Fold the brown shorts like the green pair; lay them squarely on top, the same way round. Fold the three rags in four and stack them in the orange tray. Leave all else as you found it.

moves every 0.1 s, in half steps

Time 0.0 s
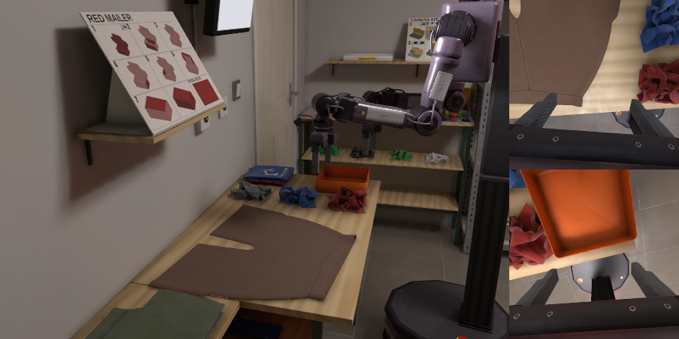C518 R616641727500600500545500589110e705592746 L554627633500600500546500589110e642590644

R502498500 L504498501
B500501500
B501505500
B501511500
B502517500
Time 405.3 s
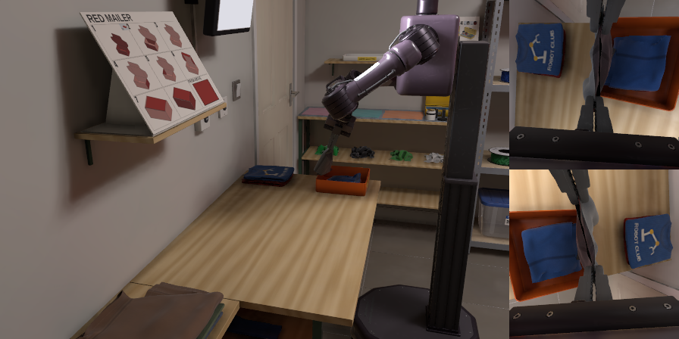C518 R581634749462592491411467532004e667575799 L574634723473592528591534477002e568570631

R501496492 B500478500
hold
R499498493503502500500
R499498493
hold
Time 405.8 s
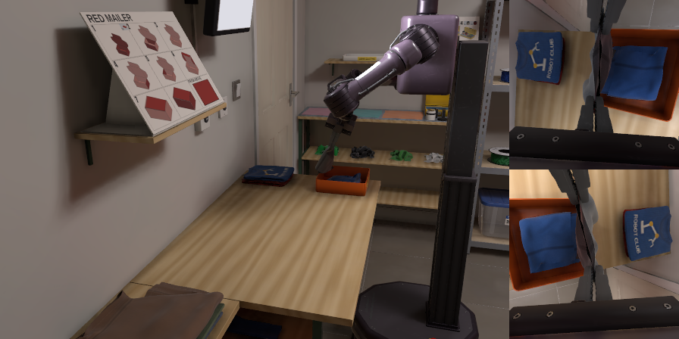C518 R582634752462592493412466532004e668576804 L575634726473592528591534477002e569570636

hold
hold
hold
L502498496
hold
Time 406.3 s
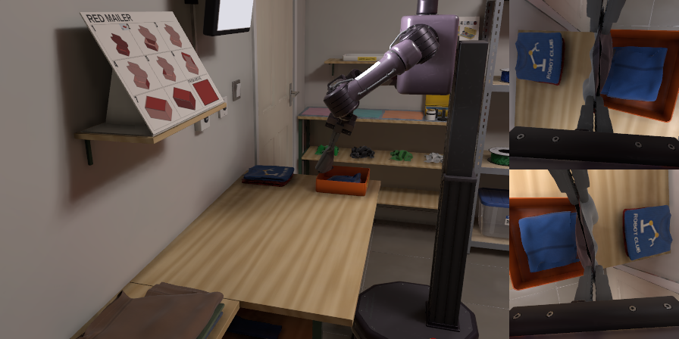C518 R582634754462592492412466533004e669575804 L576634727473592528591534477002e569571637

hold
L500498497
hold
hold
L503498497
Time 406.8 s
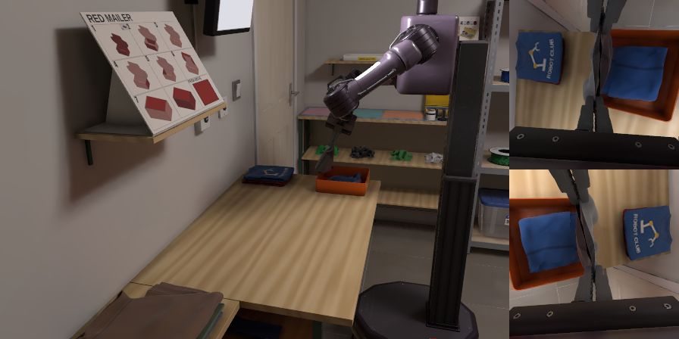C518 R582634753462592492412466533004e669575804 L576634727473592528591534477002e569570637

hold
hold
hold
hold
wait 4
R497504497 L497506497
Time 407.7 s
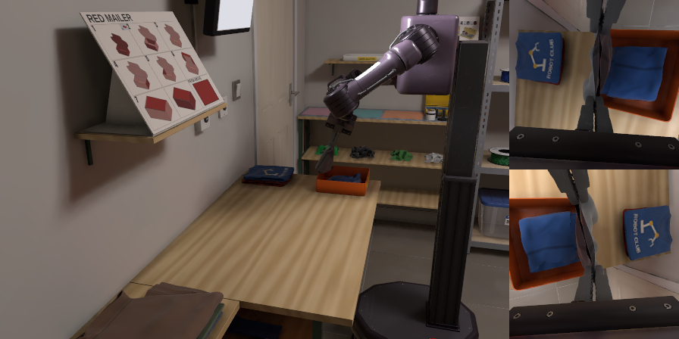C518 R582634753462592493412466532004e669575804 L576634727473592528591534477002e569571637

R493512498 L493512498
R489518499 L490518500
R489524499 L490524500
R492530499 L492530499
R499536498 L496534498
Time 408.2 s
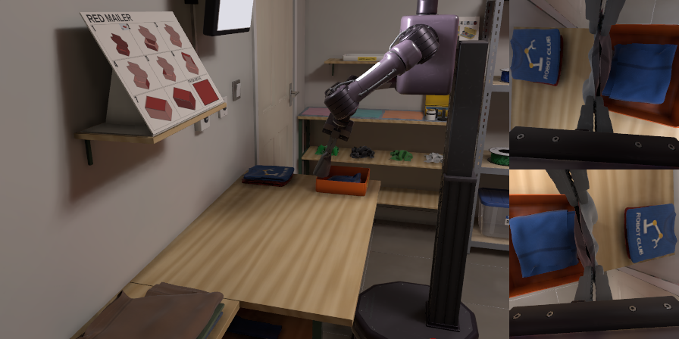C518 R579641754462592493412466532004e669577803 L573642728473592528591534477002e570571635

R506538495 L505538496
R515538493 L515538493
R522536492 L524538491
R528536490 L528538490
R528536490 L528536490
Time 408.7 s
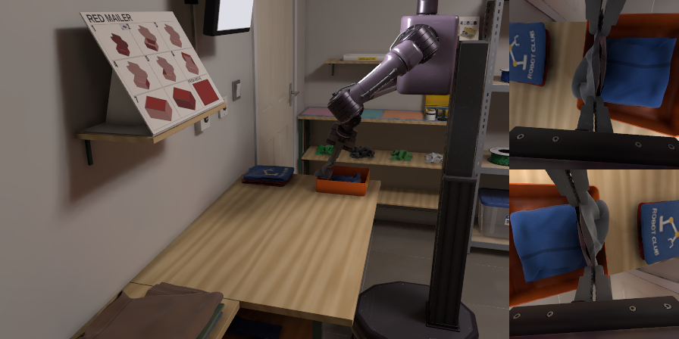C518 R584652752462592493412466532004e673577802 L578653726473592528591534477002e572574634

R528534490 L528534490
R531532490 L530532489
R532532489 L531530487
R534530488 L531530487
R532528489 L534530488
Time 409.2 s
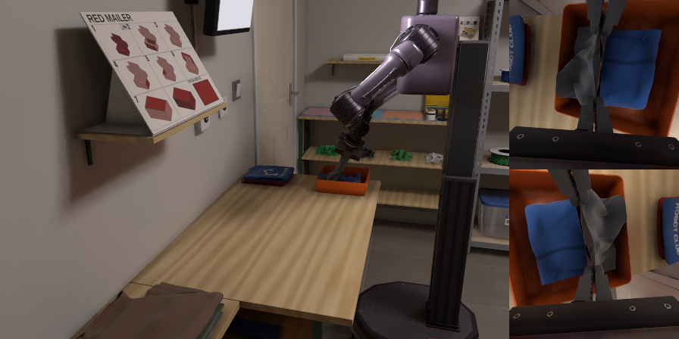C518 R593662749462592493412466532004e678576802 L586662724473592528591534477002e574576633

R534528488500500500500 L534528488e501502507
R534526488 L534526488
R532524489499500498500 L531524490500500497500
R528522490500500497500 L530522489
R528520490500500497500 L527518488499502498500
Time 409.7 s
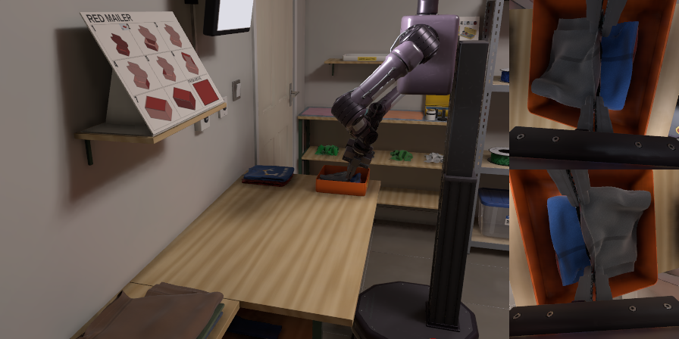C518 R601669747464593492411468532004e682576802 L595669721474593528592532477002e576578634

R524516491 L524516491499500498500
R521512493499500498500 L522514492500500497500
R518510493 L519510492
R515508493 L513508494499500498500
R511504494 L511506494
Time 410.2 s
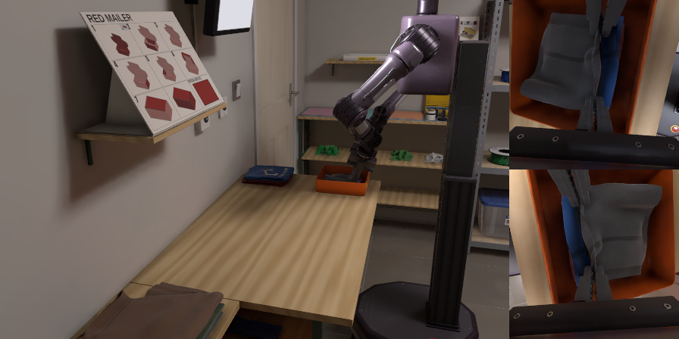C518 R606672745465593491411469533004e683576801 L599672720476593527592531476002e577580635

R507502496 L506502495
R503500497
hold
hold
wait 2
R499498496
